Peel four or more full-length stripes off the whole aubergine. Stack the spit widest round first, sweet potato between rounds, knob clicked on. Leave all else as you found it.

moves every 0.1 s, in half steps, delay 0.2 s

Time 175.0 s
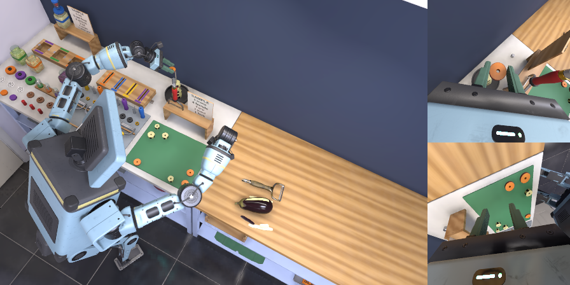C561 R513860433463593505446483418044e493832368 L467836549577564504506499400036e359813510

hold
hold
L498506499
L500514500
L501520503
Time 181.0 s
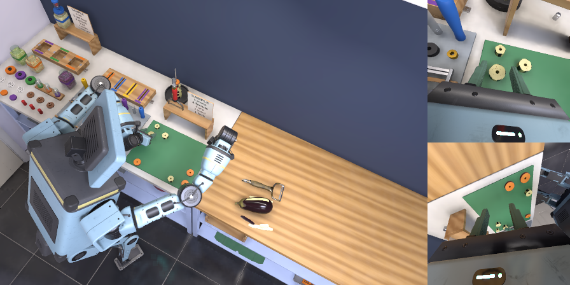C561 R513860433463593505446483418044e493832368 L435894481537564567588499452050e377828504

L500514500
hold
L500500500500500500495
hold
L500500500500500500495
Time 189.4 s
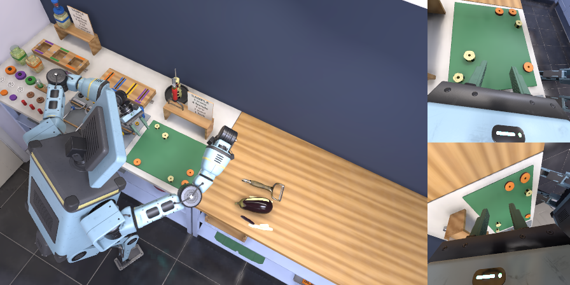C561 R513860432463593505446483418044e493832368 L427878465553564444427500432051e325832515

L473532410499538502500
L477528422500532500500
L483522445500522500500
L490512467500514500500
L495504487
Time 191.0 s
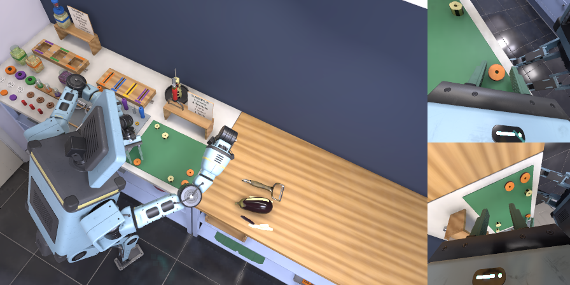C561 R513860432463593505446483418044e493832368 L420896436528564429407499463051e342840515

hold
hold
L500500500500500500495
hold
L500500500500500500495
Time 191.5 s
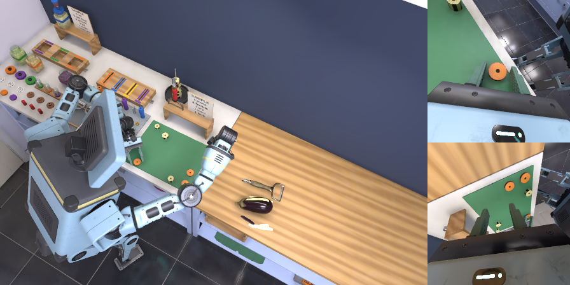C561 R513860432463593505446483418044e493832368 L420898436528564429407499463047e342841515

hold
L500500500500500500495
hold
L500500500500500500495
hold
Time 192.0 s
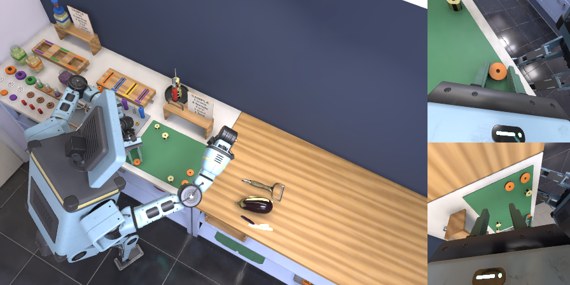C561 R513860432463593505446483418044e493832368 L420898436528564429407499463037e342841515

L500498500500500500495
L500488500500500500504e502488501
L501472503e499478502
L504452511500496500500
L510434526500492500500
L521434553500484500500
L530440576500476500500
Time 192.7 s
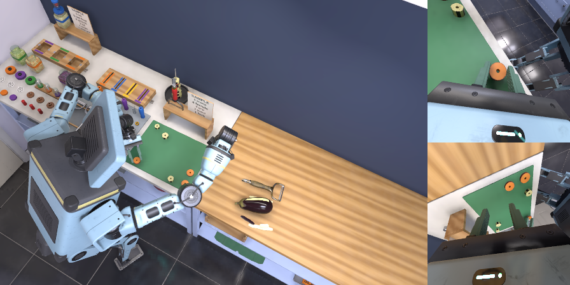C561 R513860432463593505446483418044e493832368 L421890437529564429408500461036e340835515

L534446589498470499500
L537446592498464499500e461472499
L537448592500462500500
L537446592502464501500
L536446594500464500500
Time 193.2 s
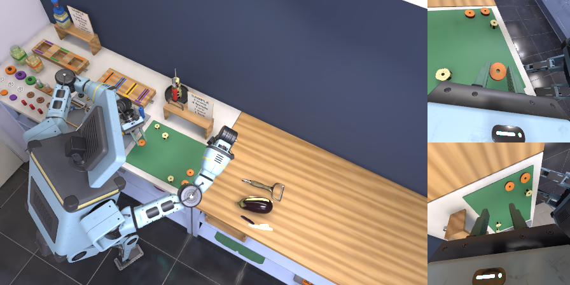C561 R512860433463593505446483418044e493832368 L430874459547564439421499438036e330828515

L536448594500464500500
L534448593500462500500e493470497
L534446593502462501500
L534446593503464499500
L534448593501464498500
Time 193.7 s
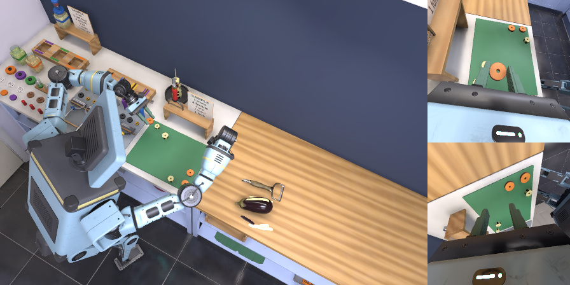C561 R513860433463593505446483418044e493832368 L440859485565564459447499415036e327821514

L533448595500464500500
L531448594500462500500
L531448594500462500500e522464494
L533452595502464501500
L536456598502468501500
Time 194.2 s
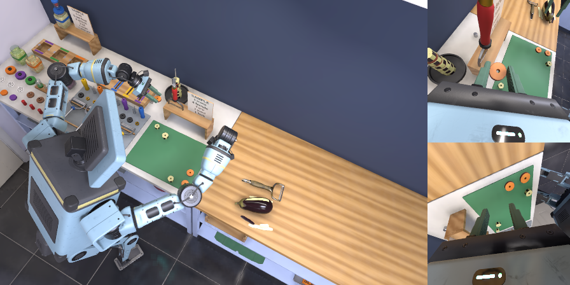C561 R513860433463593505446483418044e493832368 L450845510575564483479499402036e332814514

L536464598500472500500
L540474600501478498500
L544488595503488499500
L543502586502494501500
L540510574
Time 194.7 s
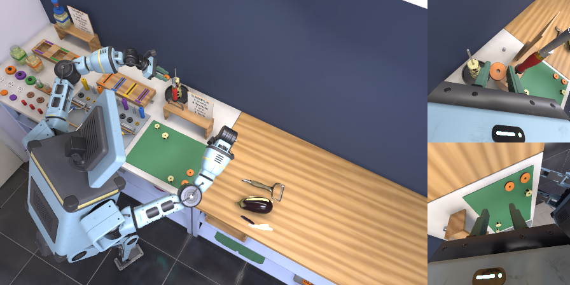C561 R512860432463593505446483418044e493832368 L460834537577564503505499400036e347811512

L530512552
L517510531
L507504514
hold
hold
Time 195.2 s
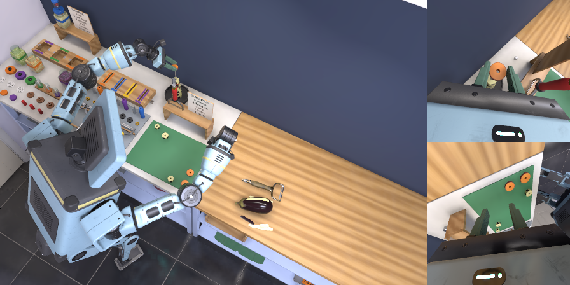C561 R513860432463593505446483418044e493832368 L469836552576564504506499400036e362815509

L499508502
L497516501
L499522502
L502524501
L499530502
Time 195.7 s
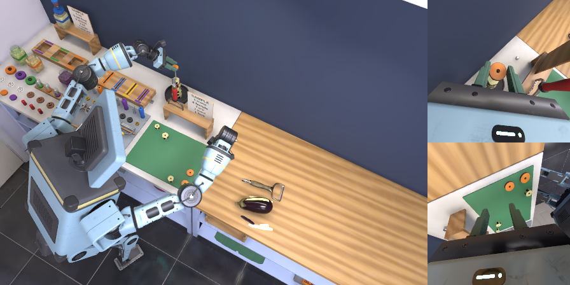C561 R513860432463593505446483418044e493832368 L469838552577564504506500400036e361816510

L501546503
L501570503
L501586503e496528505
L499594502e496528505
L499596502
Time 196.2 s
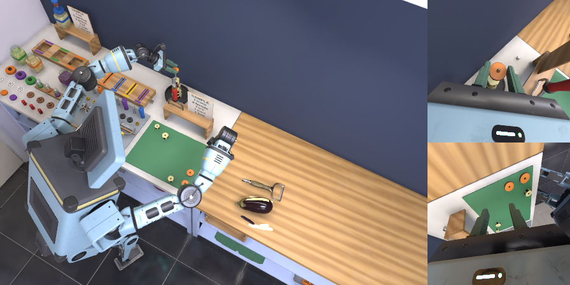C561 R512860432463593505446483418044e493832368 L469846552578562505506500400036e359820511

L499588502
L497574501
L497558501
L497550501
L497540501
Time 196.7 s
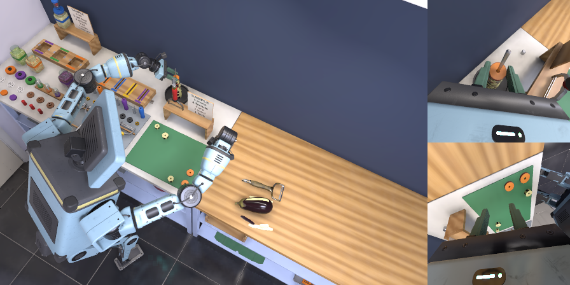C561 R512860432463593505446483418044e493832368 L469861552578562505506500400036e358826512

hold
hold
L497516501
L497504501499500506510
L497500501
hold
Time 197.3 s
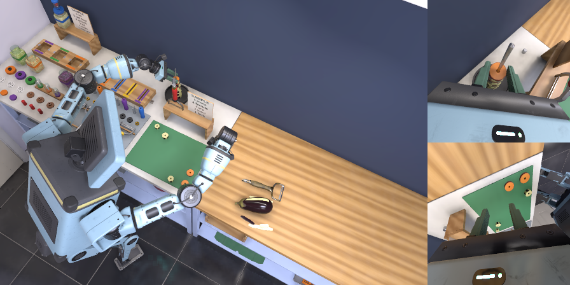C561 R513860432463593505446483418044e493832368 L469861552578563505506500400036e358826512

hold
L498498499
L490492498
L478486495
L459478484
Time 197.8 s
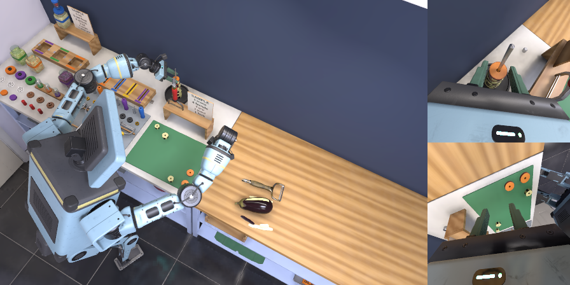C561 R513860432463593505446483418044e493832368 L468861552577564505506500400046e357825512

L444474467
L444492439
L450514413497502501500
Re501500498 L454524404e429484498
L455526402500504500500e439484495
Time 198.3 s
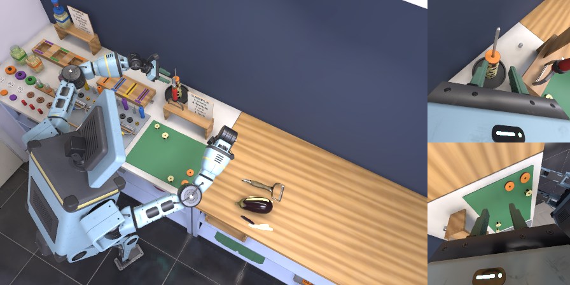C561 R512860432463593505446483418044e493832368 L456857542577564505507500400046e338820515

L456526400500506500500e441494494
L457526399498508499500e450498494
L461528398497510501500e463504495
L472530399499512502500e475510498
L493534401500512500500e504510502
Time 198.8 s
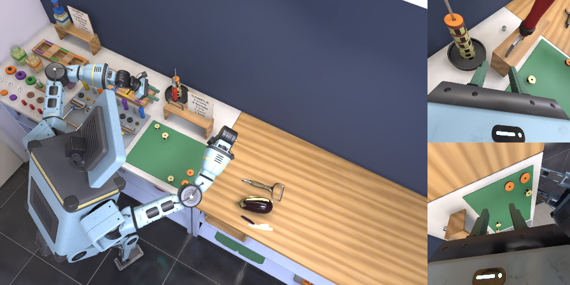C561 R512860432463593505446483418044e493831368 L443864515577564501502500400046e323818513

L517538405500512500500e534504506
L535552413499512502500e561510511
Re500500500 L548562425499510502500e574524510
L547564436500510500500e573534508
L540560448500508500500e564538504
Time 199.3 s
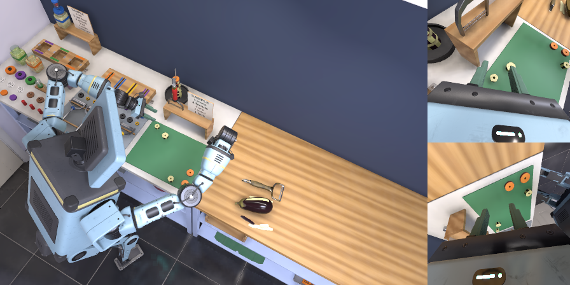C561 R513860432463593505446483418044e493832368 L445875490576564493491500400046e333822515

L526544465500506500500e541532500
L515526480e524520500
L507512490499502497500e509510499
hold
hold
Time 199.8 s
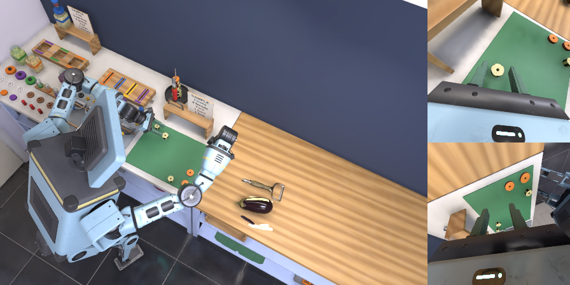C561 R512860433463593505446483418044e493832368 L453887479576564489486500401046e343829515

hold
hold
hold
L507510499
L513524499
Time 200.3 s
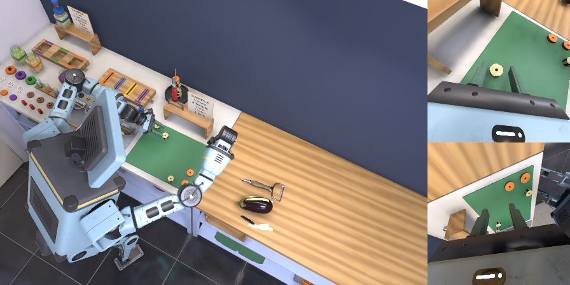C561 R513860432463593505446483418044e493831368 L453887479576564488485499401046e343829515

L516534498
L512536498
L507532499
L503526499
L500516500
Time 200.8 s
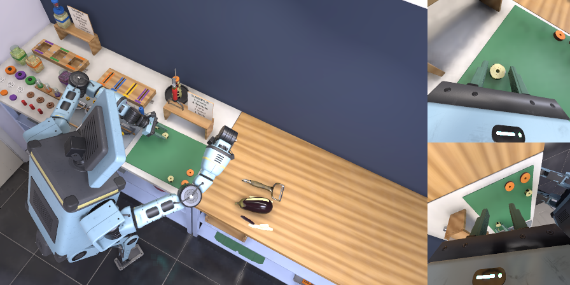C561 R513860433463593505446483418044e493831368 L456896478576564488485499401046e347835515

hold
hold
L498500499502500501495
hold
L500500500500500500495
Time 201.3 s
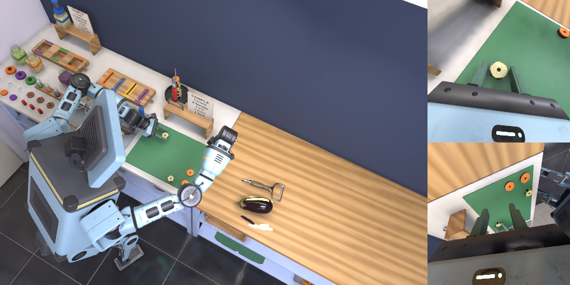C561 R513860432463593505446483418044e493831368 L456898478576564489485500401041e347837514

hold
L500500500499500502495
hold
L500498500500500500495
L500488500
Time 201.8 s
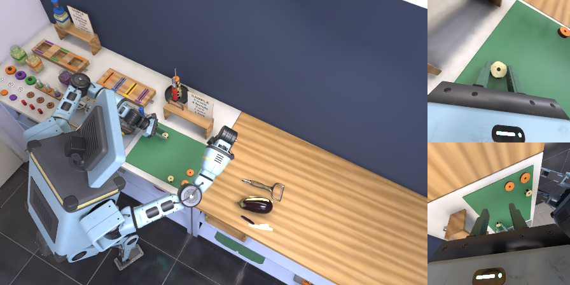C561 R513860432463593505446483418044e493831368 L456897478576564488485499401033e347836514

L500474500500500500495e499476502
L502450501500500500504e499458502
L501428503500498500500e494448499
L499410513500496500500e486440498
L495406526500496500500e477436497
